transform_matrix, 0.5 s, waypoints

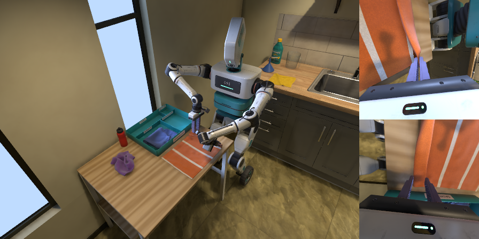R 400 -93 64, 10 0 -99, 99 -1 10, 39. L 410 114 45, -68 0 -73, -73 0 68, 5. Base. Camera 1356 675 1132, -56 -55 -62, -65 75 -7
right matrix: 0.006 0.995 0.104 0.400 1.000 -0.006 0.001 -0.093 0.001 0.104 -0.995 0.064; gripper: 0.039
left matrix: 0.001 -0.731 -0.683 0.410 -1.000 0.003 -0.004 0.114 0.005 0.683 -0.731 0.045; gripper: 0.005
base: 0.000 0.000 0.000

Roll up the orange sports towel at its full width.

right matrix: 0.006 0.995 0.103 0.400 1.000 -0.006 0.001 -0.093 0.002 0.103 -0.995 0.064
left matrix: 0.000 -0.711 -0.703 0.402 -1.000 -0.004 0.004 0.115 -0.006 0.703 -0.711 0.039; gripper: 0.000
